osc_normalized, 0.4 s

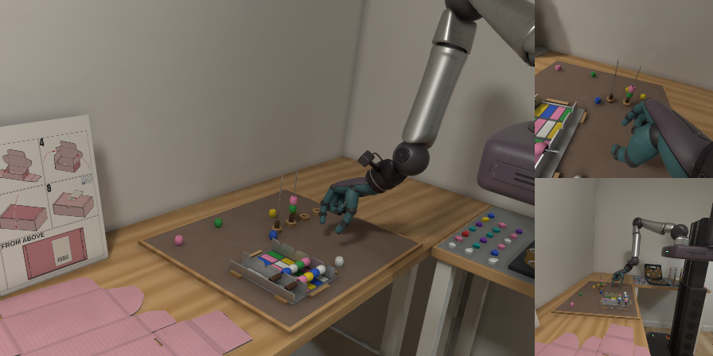R 491 22 68, 7 37 -93, 98 -17 1, 24, tips 15 20 124, 15 74 125, 6 44 73, -10 41 65, -22 40 58. Base. Camera -160 971 593, 63 -69 -35, -71 -69 9

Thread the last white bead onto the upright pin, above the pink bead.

[-0.293, 0.235, -0.077, 0.000, 0.000, 0.000, 0.51, 0.000, 0.000, 0.000, 0.000, 0.000, 0.000, 0.001, -0.001, 0.006, 0.000, -0.006, 0.001, 0.000, 0.000, 0.000, 0.000, 0.000, 0.000]
